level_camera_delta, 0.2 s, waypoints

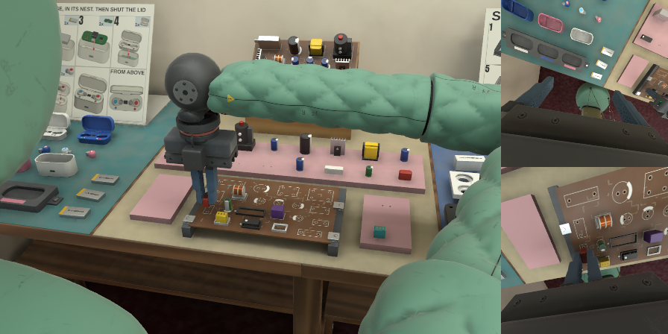R -97 473 697, 0 100 0, 97 0 -24, 11. L -415 265 792, 0 100 0, 99 0 -12, 110. Camera 1350, -2 52 86, 100 4 0

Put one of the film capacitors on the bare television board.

R501505500500500500490 L500500500500500500500
